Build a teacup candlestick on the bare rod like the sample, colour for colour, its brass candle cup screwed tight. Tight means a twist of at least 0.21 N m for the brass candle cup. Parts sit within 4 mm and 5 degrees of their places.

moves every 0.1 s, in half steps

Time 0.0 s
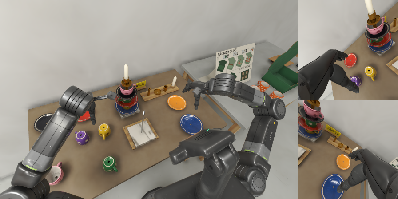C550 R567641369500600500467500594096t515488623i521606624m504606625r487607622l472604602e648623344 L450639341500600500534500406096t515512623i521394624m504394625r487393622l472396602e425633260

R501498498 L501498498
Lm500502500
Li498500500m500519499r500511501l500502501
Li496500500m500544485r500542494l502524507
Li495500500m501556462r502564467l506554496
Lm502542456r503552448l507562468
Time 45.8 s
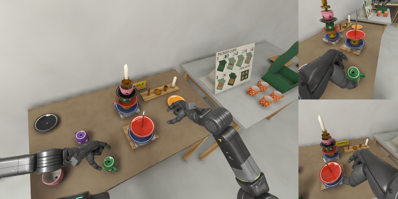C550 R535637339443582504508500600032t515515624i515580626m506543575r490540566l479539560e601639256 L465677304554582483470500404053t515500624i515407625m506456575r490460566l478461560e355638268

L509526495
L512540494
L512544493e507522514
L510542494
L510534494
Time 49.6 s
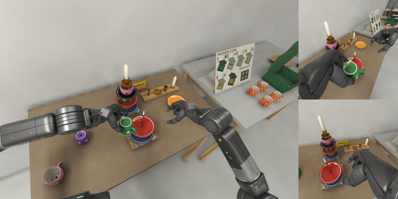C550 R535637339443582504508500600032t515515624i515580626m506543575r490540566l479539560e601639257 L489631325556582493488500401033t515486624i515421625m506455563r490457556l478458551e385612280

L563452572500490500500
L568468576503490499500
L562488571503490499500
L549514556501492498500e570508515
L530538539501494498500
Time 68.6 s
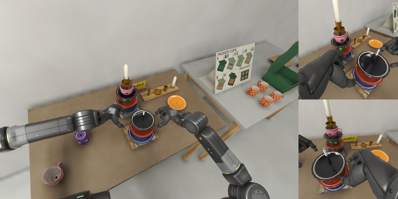C550 R525659346443582497496500600032t515514624i515579625m506543575r490540566l479539560e599646263 L481657343555583503505500400047t515495625i515410626m506456574r490459566l479461560e385617283

R503462493500496500500 L409506473498496513500e437494464
R498452486500490500500 L402508469498496513500e433498459
R493454481500486500500 L401516466498496514500e436502459
R491452482500486500500 L406512469498496514500e443500457
R491460482500486500500 L415512473497496512500e450504461
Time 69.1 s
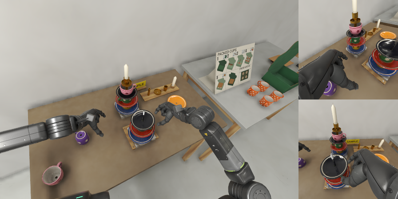C550 R524648342443582492487500599032t515514624i515579625m506543575r490540566l479539560e598643264 L457661336545589503509499400060t515505624i515402625m506456574r490459566l479461560e369616272

R493470486500490500500 L434510480498498510500
R494478490500492500500 L456506486498500508500
R496486494 L477502492
L491500496
hold
hold
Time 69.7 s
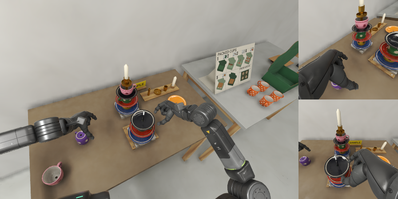C550 R523645341443582489482500598032t515514624i515579625m506543575r490540566l479539560e598642265 L449662334541591502509498400060t515505624i515402625m506456574r490459566l479461560e362617267

Li501499500m500500501
Lt500501500i503497500m499499512
Lt500504500i506495500m498486535
Lt500506499i507494499m499463547
Lt500506499i506495499m501443538
Lm502456517
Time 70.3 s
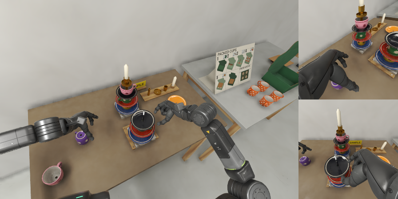C550 R523645341443582489482500598032t515514624i515579625m506543575r490540566l479539560e598642265 L449662334541591502509498400085t515511624i522397625m505423623r490459566l479461560e362617267

Lm502473502
Lm501488499
hold
hold
B500497502
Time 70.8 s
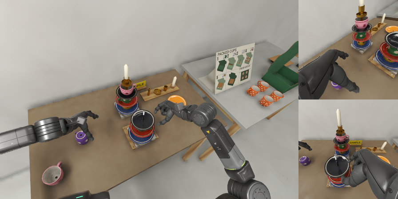C550 R523645341443582489482500598032t515514624i515579625m506543575r490540566l479539560e598642265 L449662334541591502509498400096t515512623i524394624m507394626r490459566l479461560e362617267

B502490507
B503481514
B505471520
B506462526
B508455532
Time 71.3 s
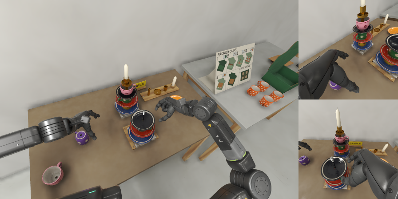C550 R526645347444582486476500597032t515514624i515579625m506543575r490540566l479539560e605642276 L452662335541591505515498401096t515512623i524394624m507394626r490459566l479461560e370617264

B509450536
B511444540
B512439543
B512436545
B512434546
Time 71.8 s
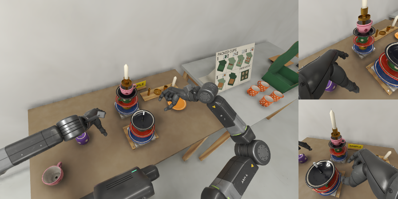C550 R532645363447582478462500592032t515514624i515579625m506543575r490540566l479539560e621642305 L461662340540591511530498405096t515512623i524394624m507394626r490459566l479461560e390617257

B513433547
B513435547
B513436546
B511440542
B510445539
